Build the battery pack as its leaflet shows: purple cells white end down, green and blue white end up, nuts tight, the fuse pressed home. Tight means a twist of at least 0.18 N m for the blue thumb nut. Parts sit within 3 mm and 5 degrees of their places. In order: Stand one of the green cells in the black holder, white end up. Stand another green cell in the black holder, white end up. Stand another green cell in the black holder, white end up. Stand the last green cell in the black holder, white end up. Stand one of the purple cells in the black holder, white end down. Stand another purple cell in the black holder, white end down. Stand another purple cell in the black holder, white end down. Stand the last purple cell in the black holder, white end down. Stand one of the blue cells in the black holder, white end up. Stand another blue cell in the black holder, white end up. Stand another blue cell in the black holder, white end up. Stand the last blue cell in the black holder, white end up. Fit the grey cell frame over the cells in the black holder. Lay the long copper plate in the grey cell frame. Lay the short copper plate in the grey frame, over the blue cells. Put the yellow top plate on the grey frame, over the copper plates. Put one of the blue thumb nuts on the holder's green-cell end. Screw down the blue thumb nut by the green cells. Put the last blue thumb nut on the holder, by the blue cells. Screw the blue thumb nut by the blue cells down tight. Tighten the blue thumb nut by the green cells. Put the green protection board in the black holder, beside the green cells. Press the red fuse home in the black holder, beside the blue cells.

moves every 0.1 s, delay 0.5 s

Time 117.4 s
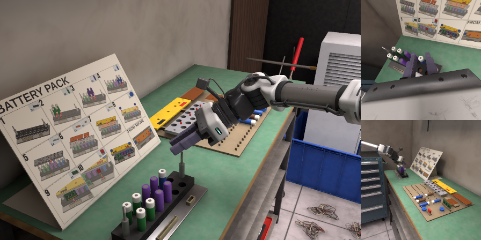C527 R496607426419559494498508600024e599551362

R527509543469536496500e482497516
R527509542469536497500e481497516
R528509541469536498500e479502518
R528509541470537499500e479502519
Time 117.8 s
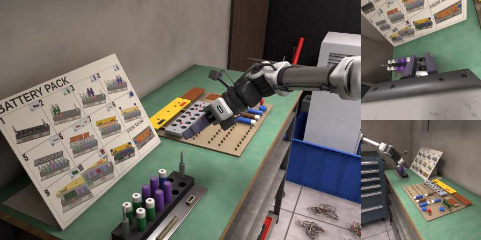C527 R505609443424565501537542583024e594543368

R528508540471538500500e480498522
R529508539471538501500e480499522
R530508539472538502500e479500527
R530508538472539502500e479502528
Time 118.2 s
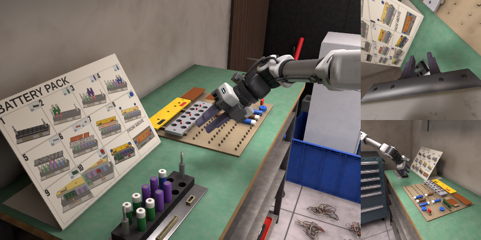C527 R516613460430571508569566530031e586543375

R530508538473539503500e479503528
R531507538474540504500e481501531
R531507539474540504500e481499534
R531506538475540505500e482499536
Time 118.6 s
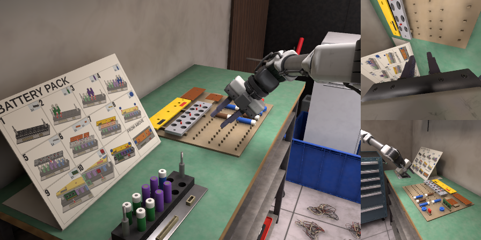C527 R528616476435575514567565463031e578543384

R530506537477539506500e483503536
R528507533481535505500e486506533
R523509528484529504500e489503530
R516512520489520503500
